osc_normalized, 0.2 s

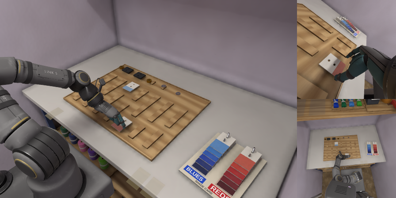R 357 78 46, 23 -2 -97, -1 -100 1, 44, tips 13 1 105, 12 78 106, 6 36 62. Base. Camera -24 -442 651, 58 53 -62, 65 -76 -4

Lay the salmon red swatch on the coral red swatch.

[0.000, 0.000, 0.000, 0.000, 0.000, 0.000, -0.09, 0.000, 0.000, 0.000, 0.000, 0.000, 0.000, 0.000, 0.000, 0.000, 0.000, 0.000, 0.000]
